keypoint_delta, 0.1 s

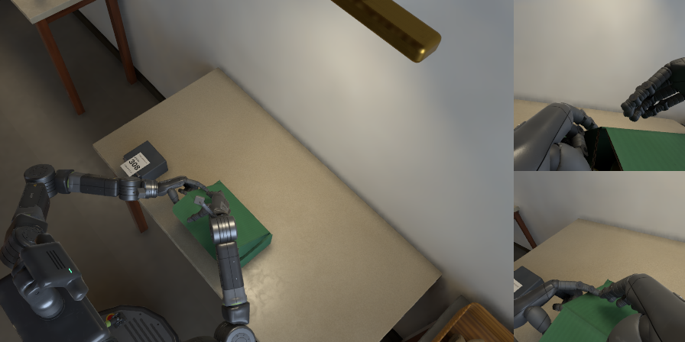R -104 1359 649, -61 75 24, 50 14 86, 96, tips 15 -12 123, 20 101 126, 4 106 125, -13 106 122, -28 104 103. L -126 1430 705, 77 50 -41, -60 34 -72, 56, tips 15 2 124, 15 -95 125, 6 -44 74, -10 -40 66, -21 -39 60. Base. Camera 1568, 5 86 50, 100 -6 0

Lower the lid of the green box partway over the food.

R500500499501502501501501501t500504501i501502499m500498500r500498500l500500500 L501500500502499503496502496t500500500i499501501m500500501r500500500l500499500 B500500500
